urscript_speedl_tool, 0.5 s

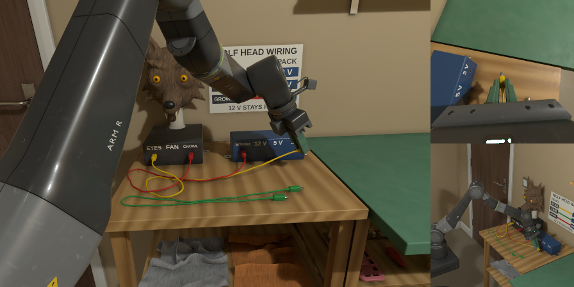R 224 264 675, 47 87 16, 33 0 -94, 12. Camera 347, -1 34 94, 100 3 0

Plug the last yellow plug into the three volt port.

speedl(in_tool([0.020, -0.022, 0.013, 0.53, 0.01, -0.93]), a=5)
rq_move(255)
